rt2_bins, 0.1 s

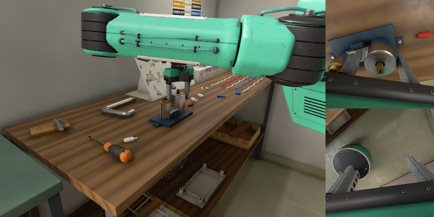R 442 -520 326, 0 0 -100, 0 -100 0, 110. L 526 213 74, 1 0 -100, -1 -100 0, 71. Base. Camera -168 676 351, 81 -46 -36, -49 -87 1

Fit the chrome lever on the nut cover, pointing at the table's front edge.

0 128 128 128 128 128 128 0 128 128 139 128 128 128 89 128 128 128
